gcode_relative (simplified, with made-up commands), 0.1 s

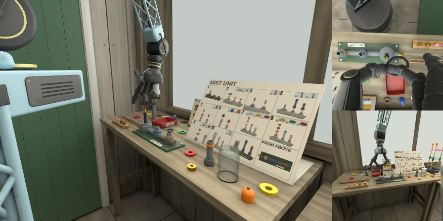R 583 -129 145, -18 14 -97, 62 79 0, 0, tips 0 -14 157, 30 101 173, 0 9 160, -30 100 173. Camera -216 -460 312, 93 28 -23, 28 -96 -1

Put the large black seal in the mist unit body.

G91 G1 X-6.6 Y-6.8 Z1.3 A0.2 B0.1 C0.1 S0.0
